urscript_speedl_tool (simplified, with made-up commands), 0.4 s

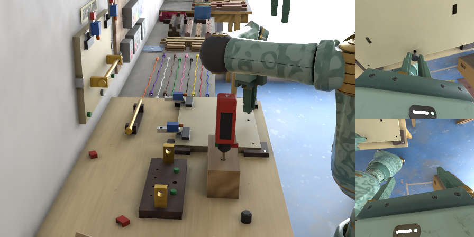R 332 312 1643, 0 100 -1, -11 1 99, 110. L 212 533 1386, 0 100 0, 56 0 83, 19. Base. Camera 593, 0 38 92, 100 0 0

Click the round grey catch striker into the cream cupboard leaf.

right: speedl(in_tool([0.000, 0.000, 0.000, 0.00, 0.00, 0.00]), a=5)
right: rq_move(0)
left: speedl(in_tool([0.002, -0.002, 0.066, 0.00, 0.00, 0.00]), a=5)
left: rq_move(221)
set_base([0.000, 0.000, 0.000])
